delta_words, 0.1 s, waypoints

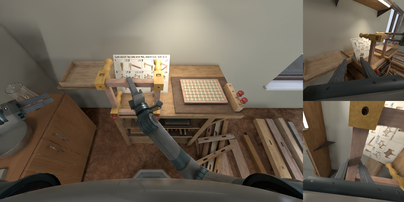R -115 467 456, -40 -2 92, 0 100 3, 36. L -555 520 391, 61 24 75, 79 -16 -59, 54. Base. Head 0 54. Camera 793, 0 81 58, 100 0 0

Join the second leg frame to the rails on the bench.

R up 1 near 1 tipaway 1 open 11 L right 1 up 1 near 1 tipaway 0 E498498
